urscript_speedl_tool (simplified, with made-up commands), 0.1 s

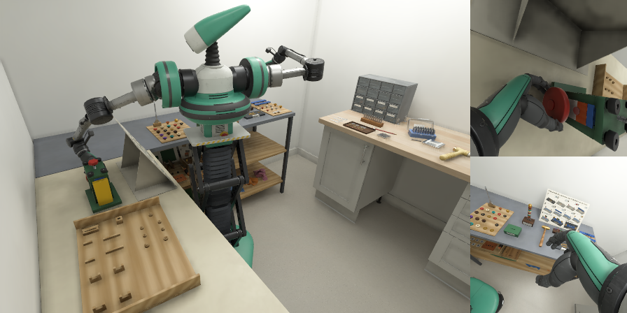R 176 389 1733, -30 94 -15, -46 0 89, 72, tips 15 3 124, 24 91 126, 6 90 125, -10 41 66, -21 39 60. L -661 712 1089, 33 30 -90, -57 -69 -44, 76, tips 15 4 125, 22 -88 126, 6 -87 126, -10 -43 56, -22 -42 51. Base. Camera 1631, 1 48 88, 100 -2 0

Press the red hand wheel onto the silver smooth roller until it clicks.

right: speedl(in_tool([0.000, 0.000, 0.000, 0.00, 0.00, 0.00]), a=5)
right: rq_move(62)
right: set_thumb([0.000, 0.000, 0.000])
right: set_index([0.000, 0.000, 0.000])
right: set_middle([0.000, 0.000, 0.000])
right: set_ring([0.000, 0.000, 0.000])
right: set_little([0.000, 0.000, 0.000])
left: speedl(in_tool([0.001, -0.005, 0.003, 0.00, 0.00, 0.00]), a=5)
left: rq_move(92)
left: set_thumb([0.000, 0.000, 0.000])
left: set_index([0.000, 0.000, 0.000])
left: set_middle([0.000, 0.000, 0.000])
left: set_ring([0.000, 0.000, 0.000])
left: set_little([0.000, 0.000, 0.000])
set_base([0.000, 0.000, 0.00])
